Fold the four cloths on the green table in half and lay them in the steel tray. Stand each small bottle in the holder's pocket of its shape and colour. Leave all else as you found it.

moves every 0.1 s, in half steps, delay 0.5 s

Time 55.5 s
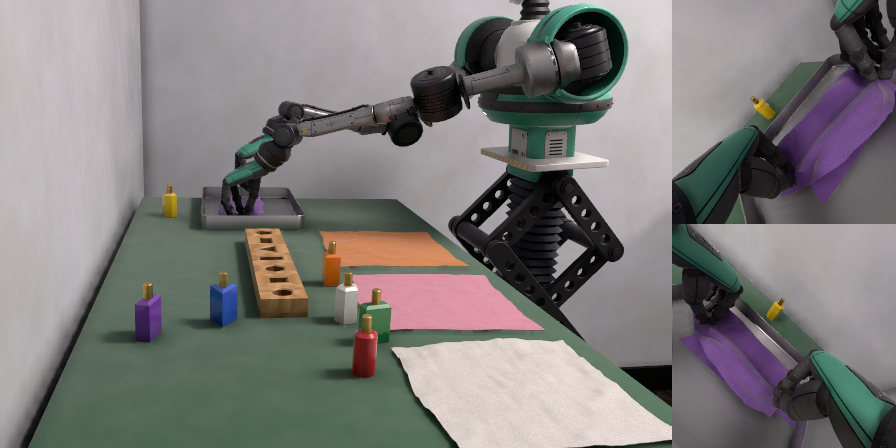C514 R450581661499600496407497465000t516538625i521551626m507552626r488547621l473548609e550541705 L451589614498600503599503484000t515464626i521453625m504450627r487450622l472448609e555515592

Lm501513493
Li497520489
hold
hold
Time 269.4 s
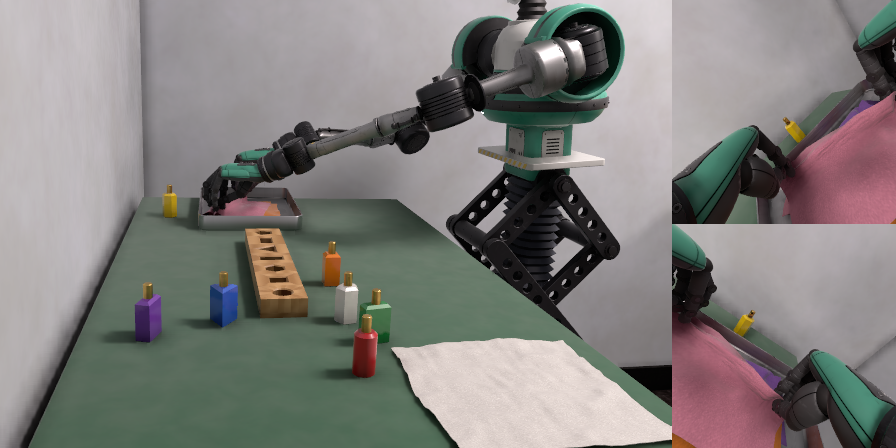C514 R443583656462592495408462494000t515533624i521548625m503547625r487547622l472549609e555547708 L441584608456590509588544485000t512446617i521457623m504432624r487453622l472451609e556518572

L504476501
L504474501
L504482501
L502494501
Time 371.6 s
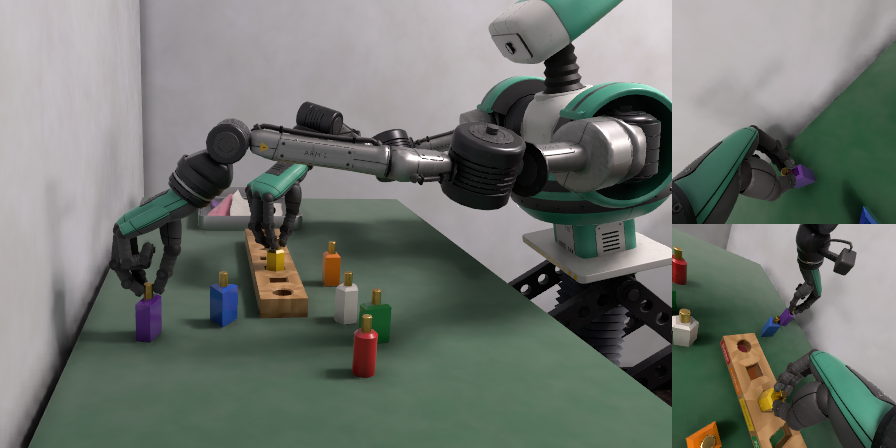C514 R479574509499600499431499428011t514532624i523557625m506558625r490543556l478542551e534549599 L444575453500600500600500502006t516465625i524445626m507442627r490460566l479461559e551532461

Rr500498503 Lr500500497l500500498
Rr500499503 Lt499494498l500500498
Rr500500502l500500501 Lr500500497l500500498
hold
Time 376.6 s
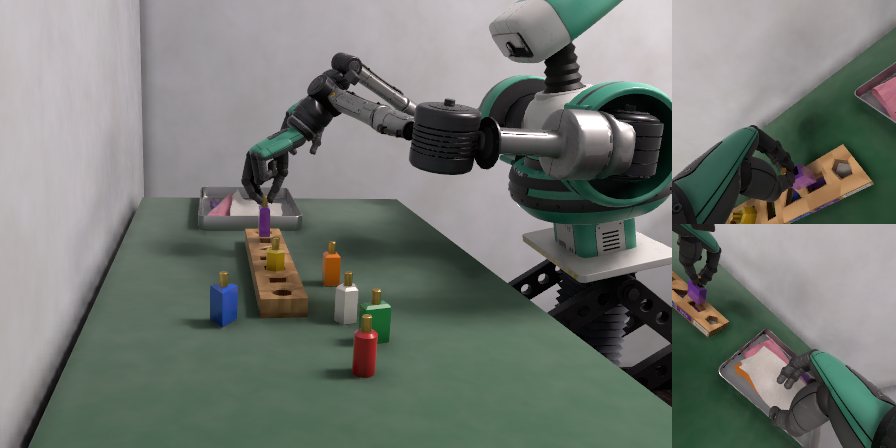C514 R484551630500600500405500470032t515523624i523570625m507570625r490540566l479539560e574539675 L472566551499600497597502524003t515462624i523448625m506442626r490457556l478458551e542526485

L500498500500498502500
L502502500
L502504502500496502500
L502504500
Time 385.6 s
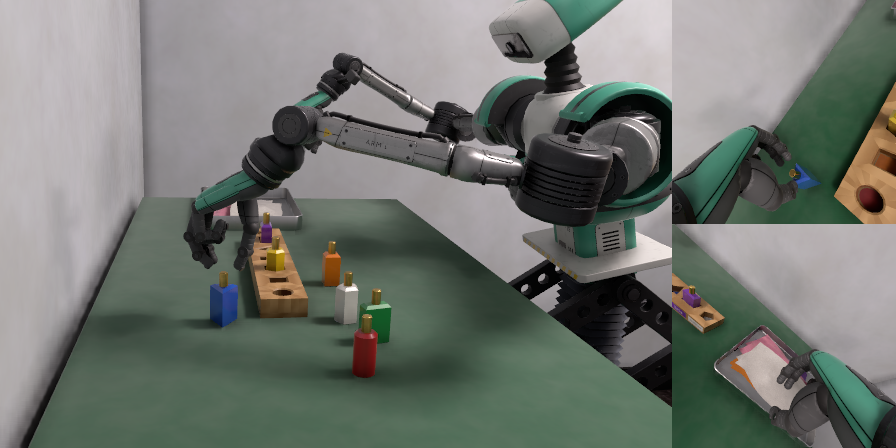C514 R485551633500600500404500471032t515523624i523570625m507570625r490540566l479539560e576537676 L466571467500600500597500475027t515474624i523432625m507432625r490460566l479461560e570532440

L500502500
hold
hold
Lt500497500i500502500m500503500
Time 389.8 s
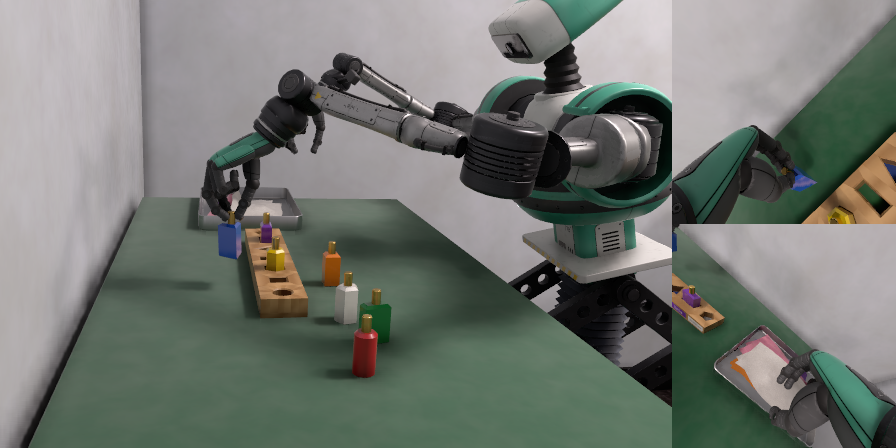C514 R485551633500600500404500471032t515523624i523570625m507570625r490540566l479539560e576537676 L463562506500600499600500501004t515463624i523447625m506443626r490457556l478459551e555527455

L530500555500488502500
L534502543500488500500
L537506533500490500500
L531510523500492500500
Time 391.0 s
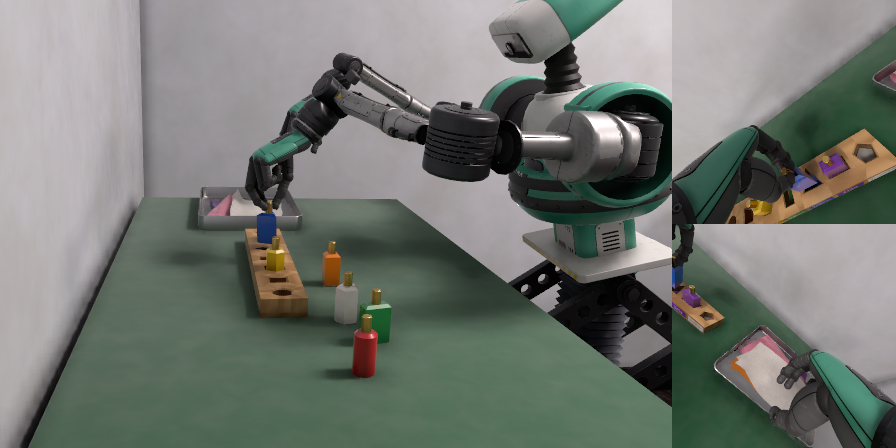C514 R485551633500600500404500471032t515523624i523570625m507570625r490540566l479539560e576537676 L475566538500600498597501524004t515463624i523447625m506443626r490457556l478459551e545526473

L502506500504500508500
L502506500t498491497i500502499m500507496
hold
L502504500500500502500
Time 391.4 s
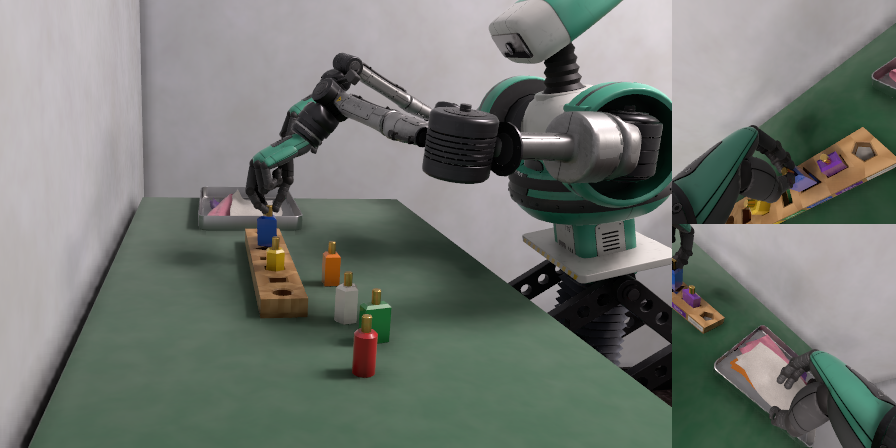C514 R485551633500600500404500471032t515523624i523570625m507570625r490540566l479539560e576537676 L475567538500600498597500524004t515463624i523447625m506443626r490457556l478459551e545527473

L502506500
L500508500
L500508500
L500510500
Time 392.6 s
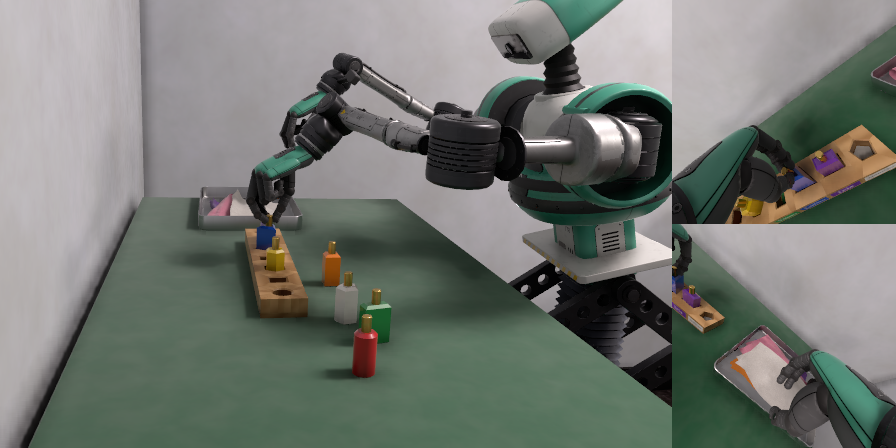C514 R485551633500600500404500471032t515523624i523570625m507570625r490540566l479539560e576537676 L475572538496600500597504524003t515463624i523447625m506443625r490457556l478459551e546529471

Lt500495499i500501500m500504499
Lt500501500i500501500m500501500
Li500499500m500499500
Lt500501500i500498500m500498500
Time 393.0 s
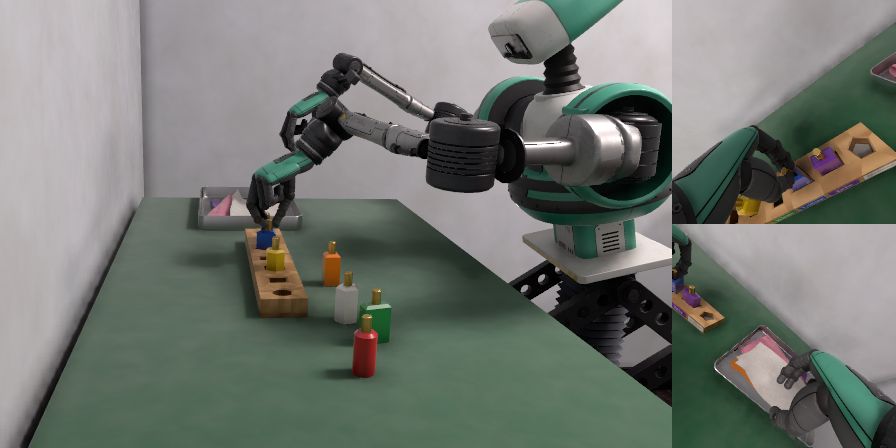C514 R485551633500600500404500471032t515523624i523570625m507570625r490540566l479539560e576537676 L476574538496600500597504524004t515463624i523447625m506443625r490457556l478459551e546530471

Lt500501500i500497500
Lt500503500i500497500m500497500
L500500500t500508500i500489500m500492499r500501502l500501503
Lt500513500i500484500m500487499r500502506
Li500486500r500501505l501502506
Lm500494500
Lr500500502l500500503
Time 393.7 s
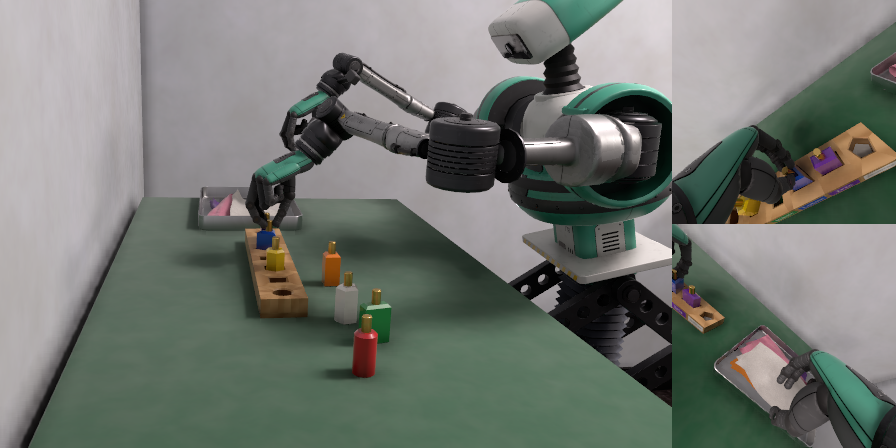C514 R485551633500600500404500471032t515523624i523570625m507570625r490540566l479539560e576537676 L476574538496600500597504524008t515465624i524444625m506440626r490457556l478459551e546530471

Lr500500502l500500502
Lr500500502
Lr500500502
Ll501500501
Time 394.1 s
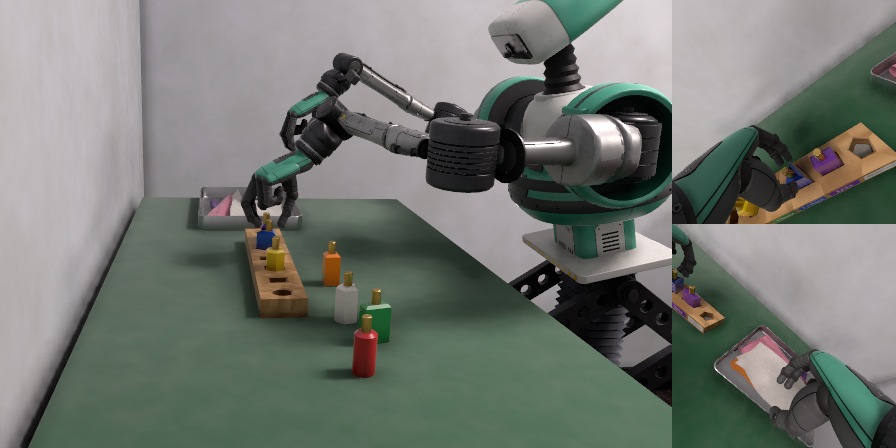C514 R485551633500600500404500471032t515523624i523570625m507570625r490540566l479539560e576537676 L475574538496600500597504524032t515477624i524430625m506429625r490459561l478460555e546530471

Ll501500501
Lr500501501
hold
L500494500r500501501
L500488500
L502478498
L504470496
L510464490
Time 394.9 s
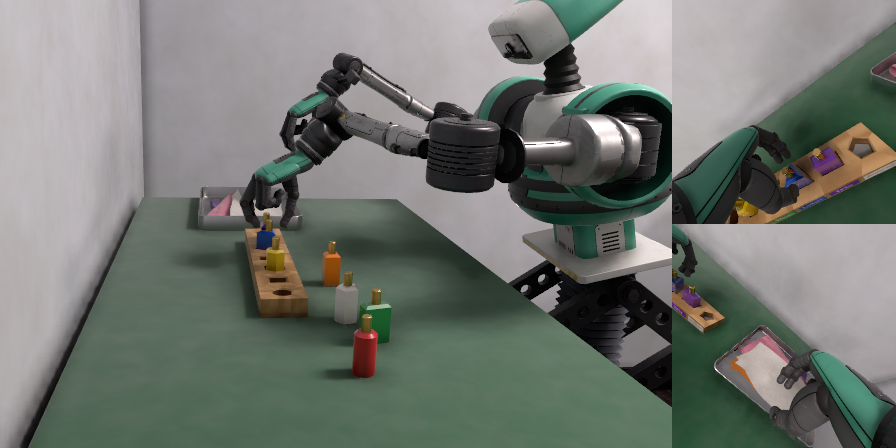C514 R485551633500600500404500471032t515523624i523570625m507570625r490540566l479539560e576537676 L475574538496600500597504524037t515479624i524428625m506427625r490459565l479461559e546530471

L521466483
L531472475e515482469
L541478464500504498500
L550486456500510496500
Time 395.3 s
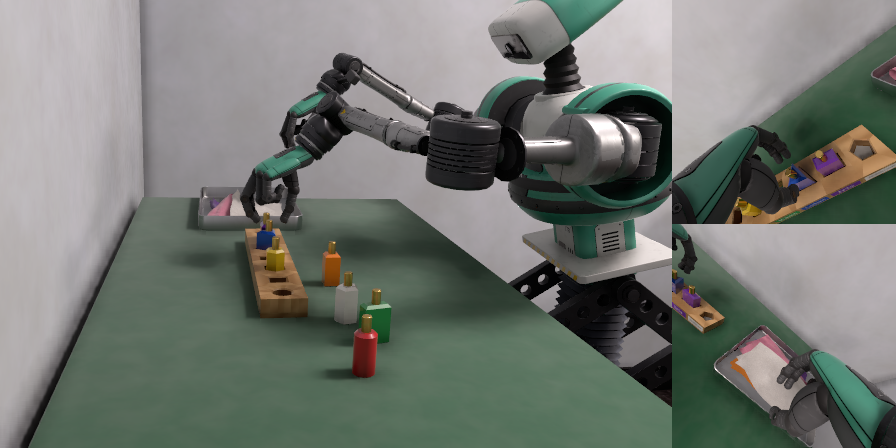C514 R485551633500600500404500471032t515523624i523570625m507570625r490540566l479539560e576537676 L476571538496600500597504524037t515479624i524428625m506427625r490460566l479461559e546529471

L554494454500514496500
L554500452498514496500
L554504452498516496500
L552506456500516496500
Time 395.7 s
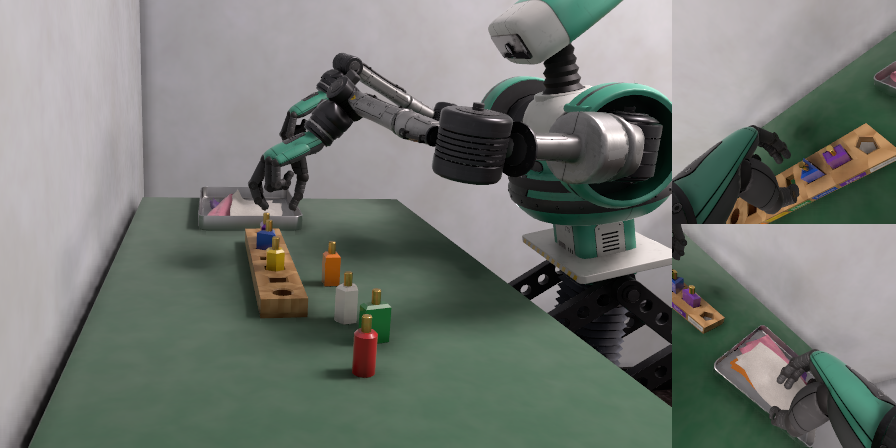C514 R485551633500600500404500471032t515523624i523570625m507570625r490540566l479539560e576537676 L481564534495600500597505524037t515479624i524427625m506427625r490460566l479461559e548526466

L548510460500514496500
L539514466500510496500
L529518473
L521518481e525500481
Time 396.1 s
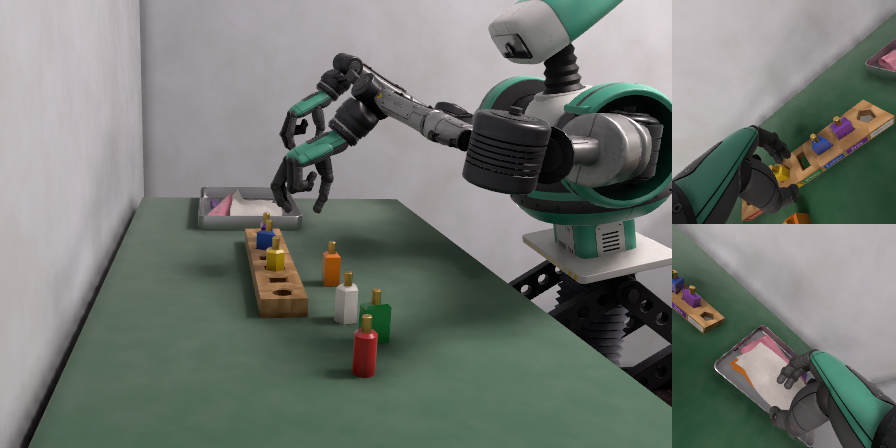C514 R485551633500600500404500471032t515523624i523570625m507570625r490540566l479539560e576537676 L492563524498600499599502514037t515479624i524428625m506427625r490460566l479461559e556526453

L514516489
L508510494
hold
hold
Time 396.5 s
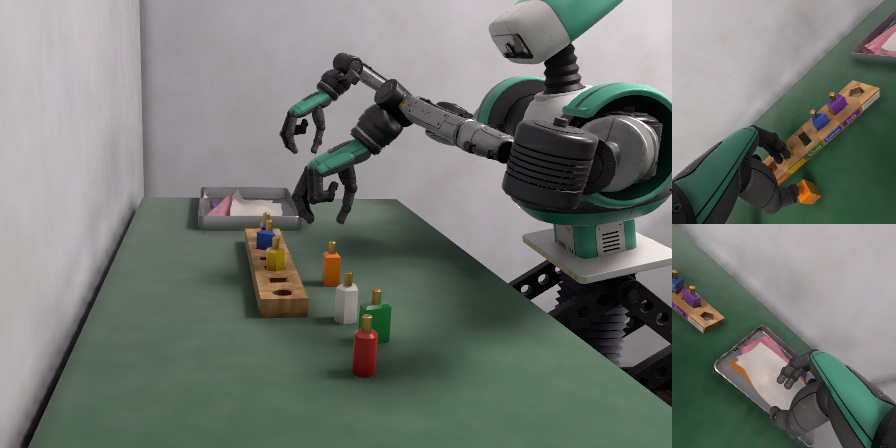C514 R485551633500600500404500471032t515523624i523570625m507570625r490540566l479539560e576537676 L502566516500600500600500505037t515479624i524428625m506427625r490460566l479461559e567528443

hold
L500502500t500495500i500504500m500504500
L500506500
L502512500t500495500i500504500m500504500
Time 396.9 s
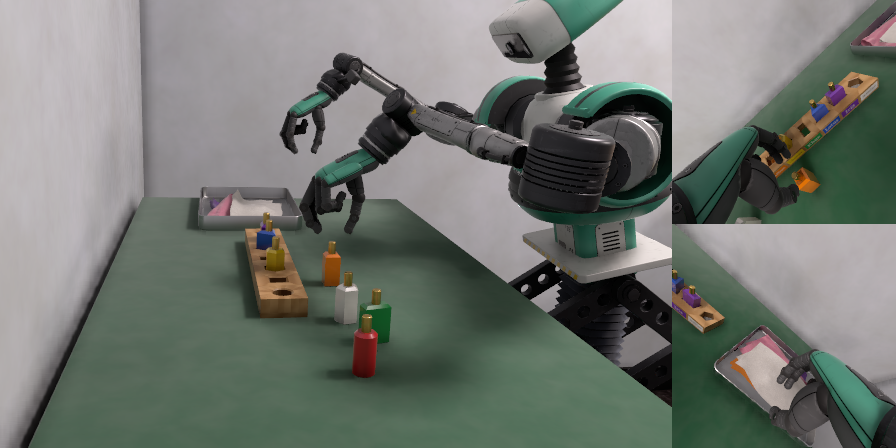C514 R485551633500600500404500471032t515523624i523570625m507570625r490540566l479539560e576537676 L505568513500600500600500505037t515479624i524428625m506427625r490460566l479461559e571528440

L502516500i500501500m500501500
L502518500t501494499i500503500m500503500r500500498l500500499
L502516500t500499500i500500501m500500501r500500501l500500501
L502516500t500496499i500502500m500502500r500500499l500500499
L502516498t500502500i500501500m500501500r500500501l500500501
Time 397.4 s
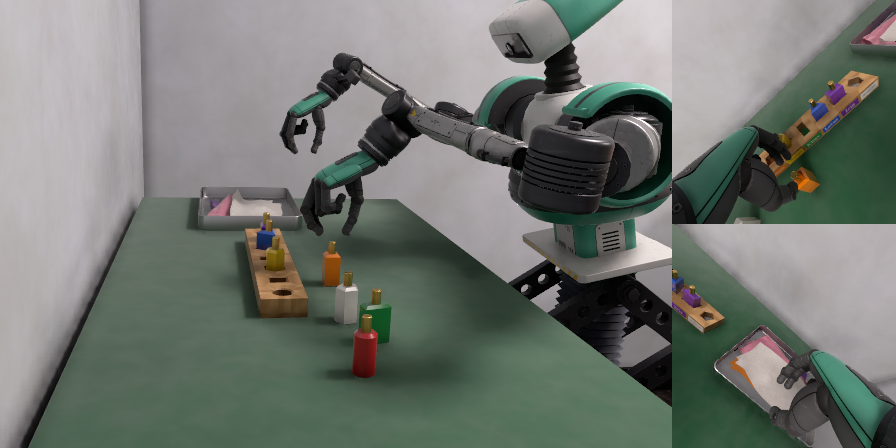C514 R485551633500600500404500471032t515523624i523570625m507570625r490540566l479539560e576537676 L504570513500600500600500505029t515475624i524431625m506431625r490460566l479461559e571529440

L502514498i500501500m500501500
L502510500t500503501
hold
hold
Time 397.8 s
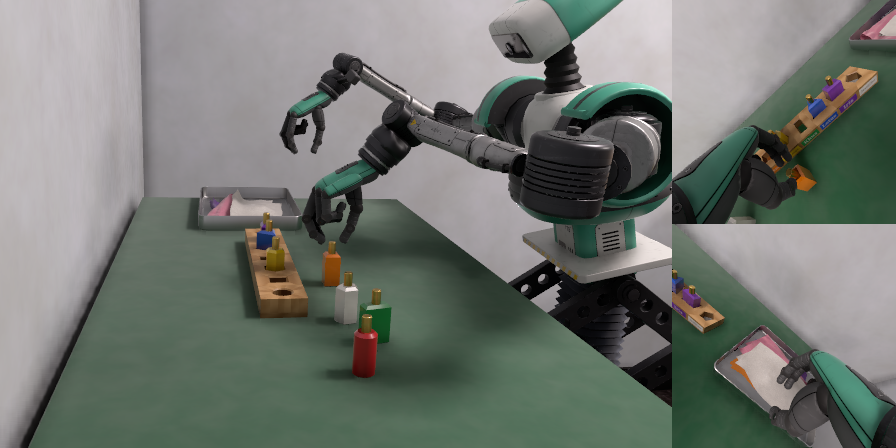C514 R485551633500600500404500471032t515523624i523570625m507570625r490540566l479539560e576537676 L505573513500600500600500505024t515471624i524432626m506432625r490460566l479461559e571530439

hold
Lt500496500i500504500m500503500
Lt500494500i500506500m500505500
Lt500494500i500507500m500505500
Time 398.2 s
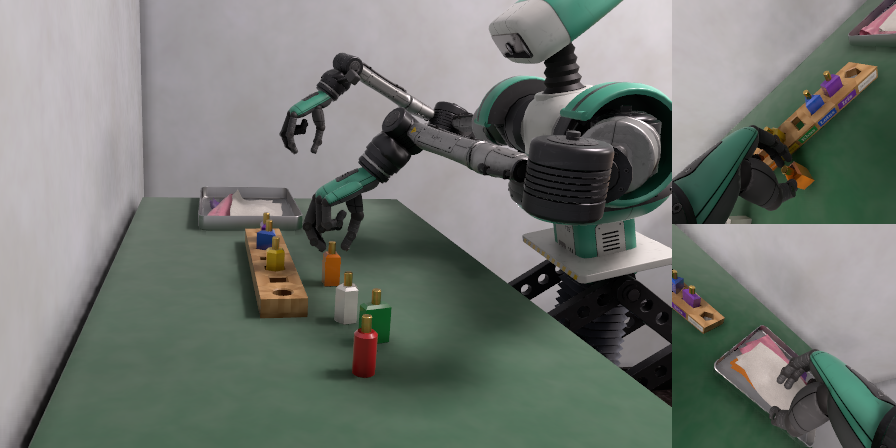C514 R485551633500600500404500471032t515523624i523570625m507570625r490540566l479539560e576537676 L505576513500600500600500505025t515473624i524433626m506433625r490460566l478461560e571531439

Lt500495500i500507500m500505500
Lt500495500i500507500m500505500
Lt500495500i500507500m500505500
Lt500495500i500507500m500506500
Lt500498499i500503499m500501499
Lt500493497i499503498m500503498r500500499l501500499
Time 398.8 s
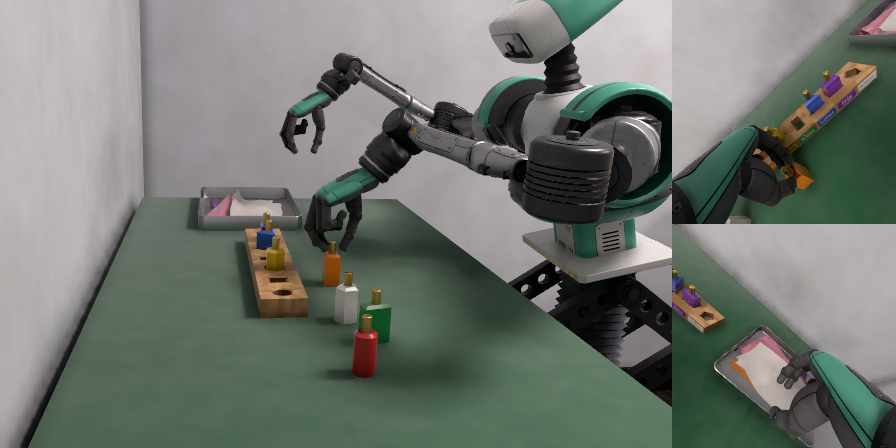C514 R485551633500600500404500471032t515523624i523570625m507570625r490540566l479539560e576537676 L505576513500600500600500505015t515468625i524439626m506438626r490460566l478461560e571531439

Lt501489496i498504498m500504497r500500497l501500497
Lt501489496
Lt501490497m500506497r500500497l501500497
Lr500500497l501500497
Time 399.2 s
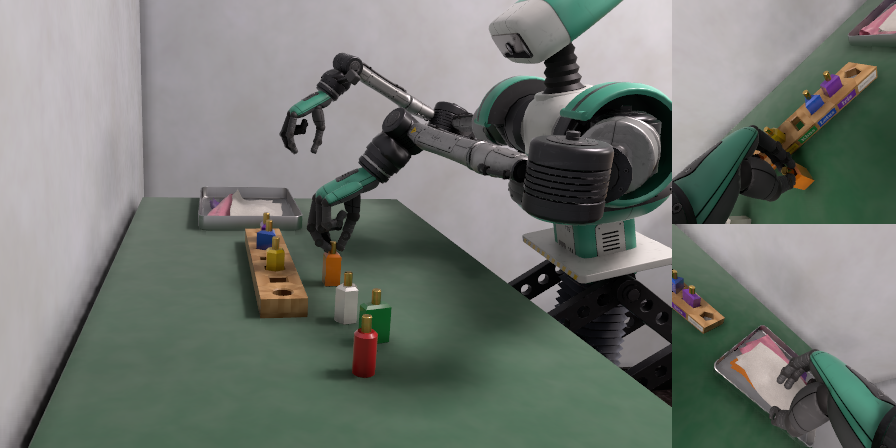C514 R485551633500600500404500471032t515523624i523570625m507570625r490540566l479539560e576537676 L505576513500600500600500505005t515464625i524446626m506442626r490460566l478461560e571531439

Li499505498
Lr500500497l500500498
Lr500499497l500500498
L500492500
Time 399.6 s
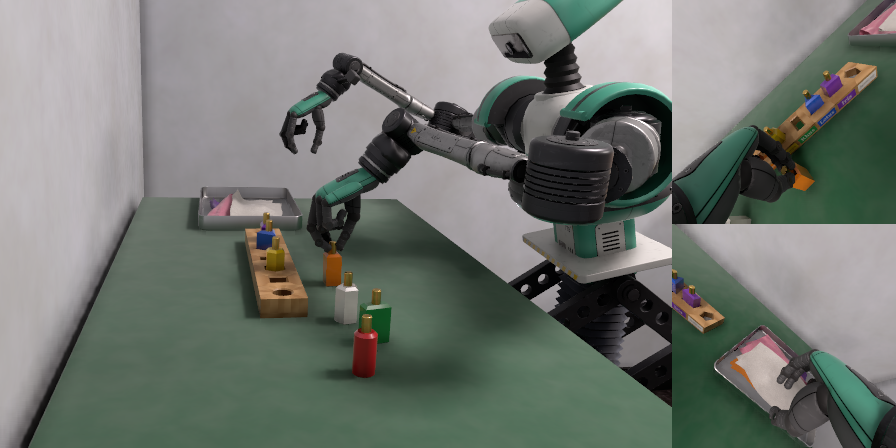C514 R485551633500600500404500471032t515523624i523570625m507570625r490540566l479539560e576537676 L505576513500600500600500505003t515463624i524447626m506442625r490460563l479461557e571531439

L500486498r500499498l500499498
L498478496
L496470494
L490466488i499504499r499499499l500499499
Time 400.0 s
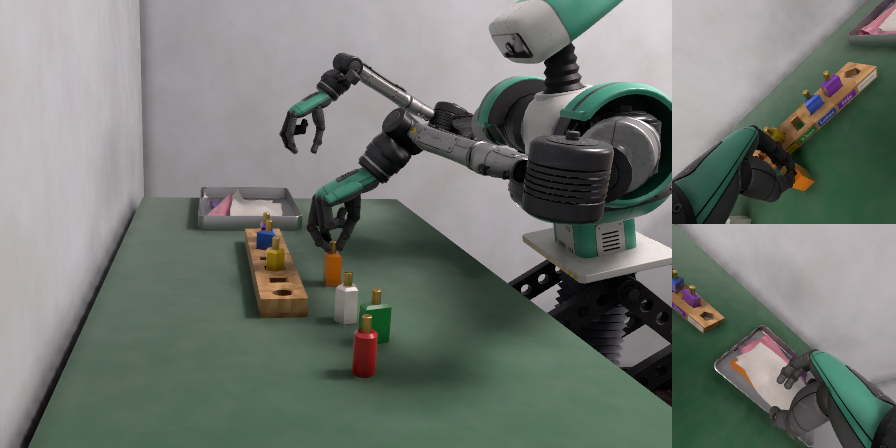C514 R485551633500600500404500471032t515523624i523570625m507570625r490540566l479539560e576537676 L505576513500600500600500505003t515463624i524447625m507442625r490460560l479461555e571531439

L483466479500502502500
L475468469
L467472463500504502500i499504498r500499499l500499499
L462480458e510490492
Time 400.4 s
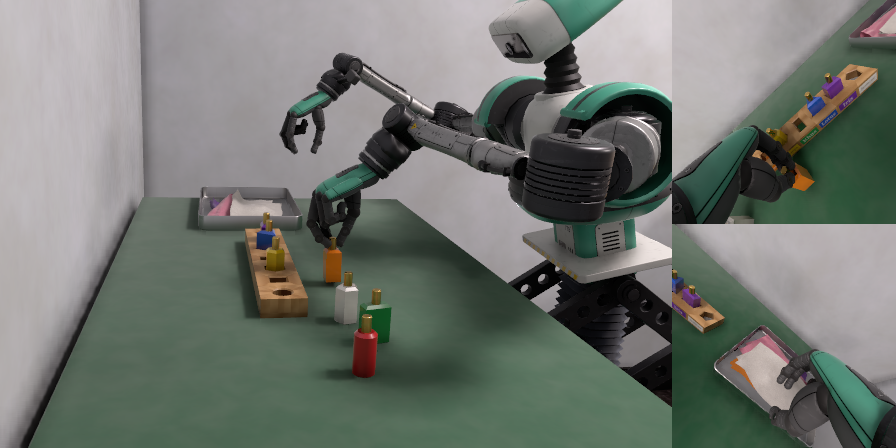C514 R485551633500600500404500471032t515523624i523570625m507570625r490540566l479539560e576537676 L505574513500600500600500505003t515463624i524447625m507442625r490459558l479460552e571531439

L458488458500502502500e508492494
L455492462500504502500e504496498
L457494466500504502500
L461500472500502502500
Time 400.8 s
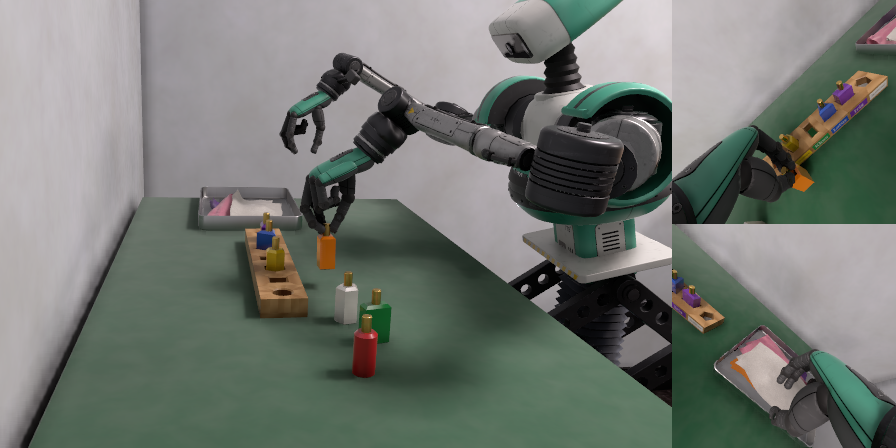C514 R485551633500600500404500471032t515523624i523570625m507570625r490540566l479539560e576537676 L501567509499600500600501504003t515463624i524447626m507442625r490458557l478459551e573529438

L467506479500502504500
L473510485
L480512489
L490514496
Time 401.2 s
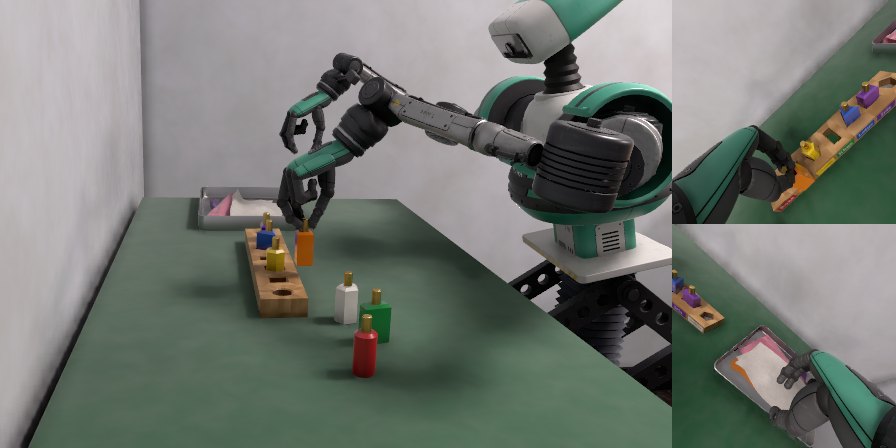C514 R485551633500600500404500471032t515523624i523570625m507570625r490540566l479539560e576537676 L492564500498600500600502501003t515463624i524447625m507442625r490458556l478458551e574527437

L498512500
hold
hold
hold
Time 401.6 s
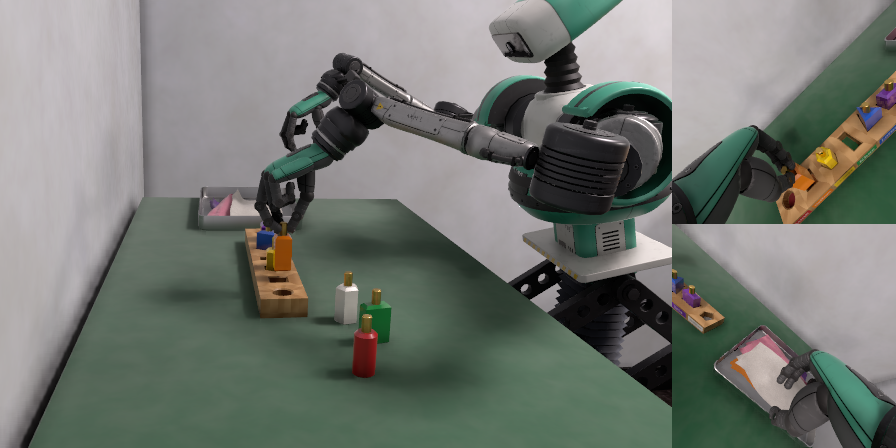C514 R485551633500600500404500471032t515523624i523570625m507570625r490540566l479539560e576537676 L485565495497600501600503500003t515463624i524447625m507442625r490458556l478458551e573528438

L502502502
L504506504498498498500
hold
L502502502
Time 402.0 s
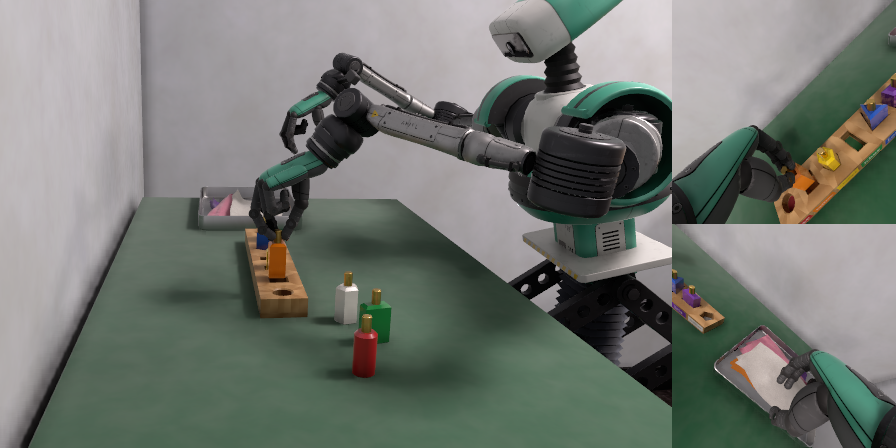C514 R485551633500600500404500471032t515523624i523570625m507570625r490540566l479539560e576537676 L483567495497600500600503500003t515463624i524447625m507442625r490458556l478458551e573529438

L502504500
L502506500
L500508500
L500510500
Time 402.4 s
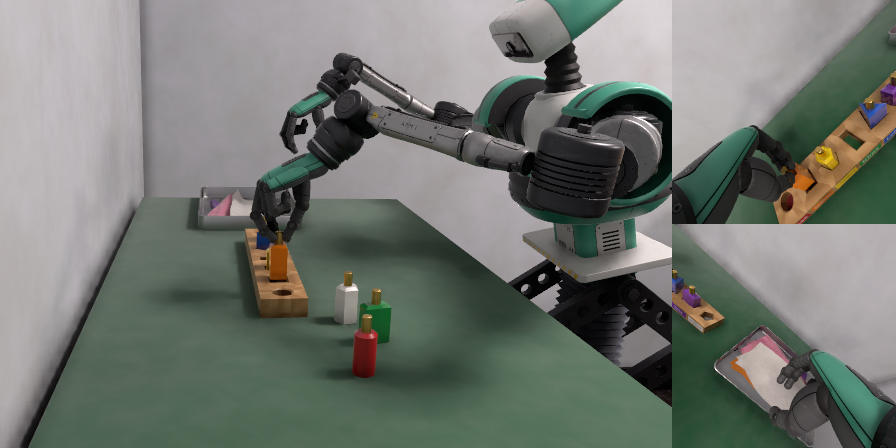C514 R485551633500600500404500471032t515523624i523570625m507570625r490540566l479539560e576537676 L484568495498600500600502500003t515463624i524447625m507442625r490458556l478458551e573529438

L502510500
L502510500
L500510500
L500510500
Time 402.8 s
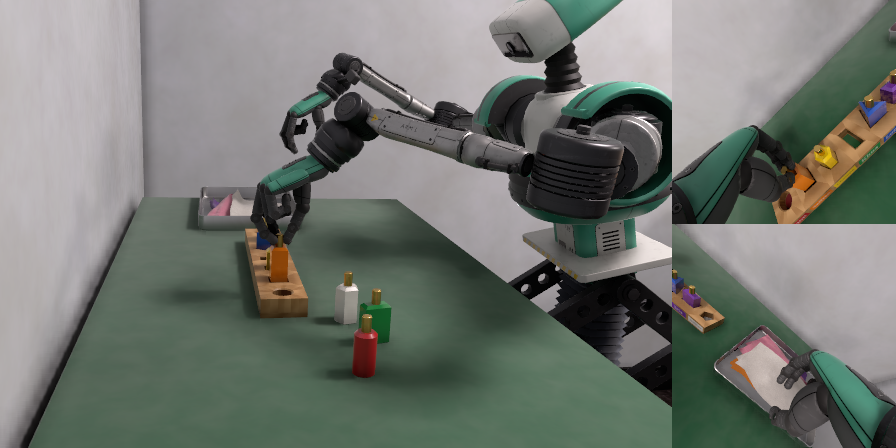C514 R485551633500600500404500471032t515523624i523570625m507570625r490540566l479539560e576537676 L484569495497600500600503501003t515463624i524447625m507442625r490458556l478458551e573529438

L500510500
L500508500
L500504500
L502502500
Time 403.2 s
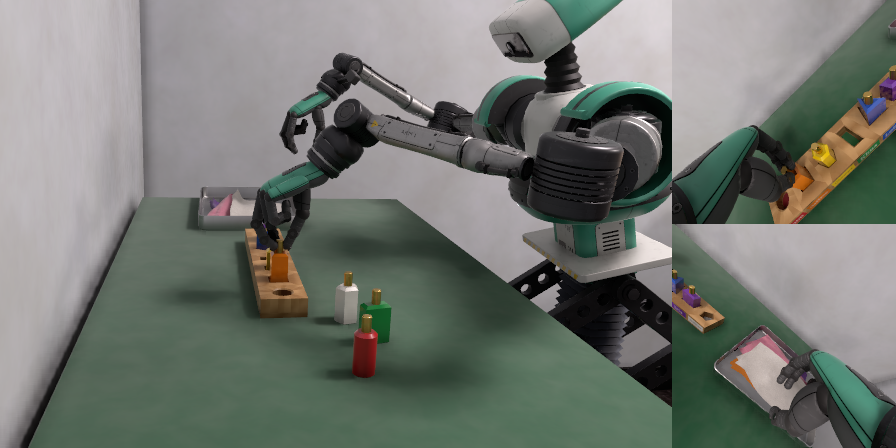C514 R485551633500600500404500471032t515523624i523570625m507570625r490540566l479539560e576537676 L484572495498600500600502501003t515463624i524447625m507442625r490458556l478458551e573531438

L502500500
hold
Lt501493498i499502499m499505498r500499500
Lt500498499i500501499m500502499r500499500
